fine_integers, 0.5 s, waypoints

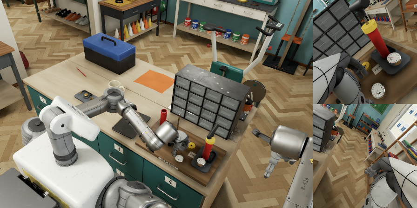R 462 -579 363, 0 1 -100, 93 -36 -1, 104, tips 9 -10 133, 25 112 135, 7 113 135, -11 113 131. L 530 -196 98, 0 0 -100, -99 15 0, 61, tips 12 -12 134, 25 -89 135, 6 -90 136, -11 -44 71. Base. Camera -200 -466 1026, 67 39 -64, 54 -84 6
46229,-57935,36285,-25844,-17747,3,10370,876,-997,13307,2488,11225,13492,651,11268,13534,-1137,11309,13134,53034,-19576,9756,20426,-23842,23,6124,1232,-1224,13374,2534,-8934,13534,638,-9002,13575,-1100,-4360,7134,0,0,0

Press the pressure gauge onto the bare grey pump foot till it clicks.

46238,-57932,36283,-25841,-17745,3,10370,876,-993,13308,2491,11222,13493,654,11266,13535,-1140,11305,13136,53159,-20284,4384,20431,-23843,44,5752,1232,-1424,13374,2534,-8834,13534,638,-8902,13475,-1100,-4363,7126,-1,24,0
